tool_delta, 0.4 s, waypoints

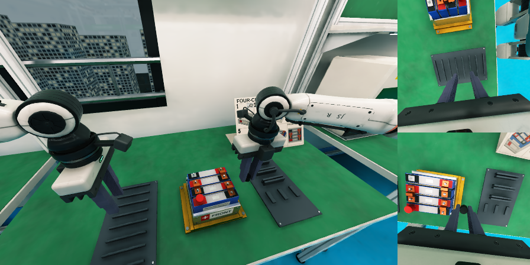R 162 376 278, 1 100 0, 97 -1 23, 23. L -224 353 185, 0 100 0, 23 0 -97, 38. Base. Camera 519, 0 58 82, 100 0 0

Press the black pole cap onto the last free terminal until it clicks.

R545384489501500500477 L500500500500500500500
